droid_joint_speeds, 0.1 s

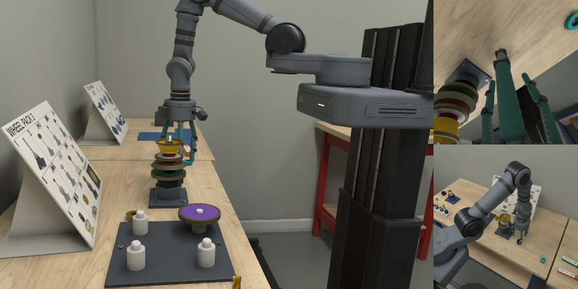R joints 32 -7 53 120 -2 8 -27, 478 -215 76, 0 0 -100, 0 -100 0, 85. Torso joints 934. Base. Camera 535 909 403, -15 -96 -23, -99 15 4

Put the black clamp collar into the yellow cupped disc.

[-0.02, 0.01, 0.34, -0.11, 0.07, -0.27, 0.08, 0.59, 0.000, 0.000, 0.000, 0.00]
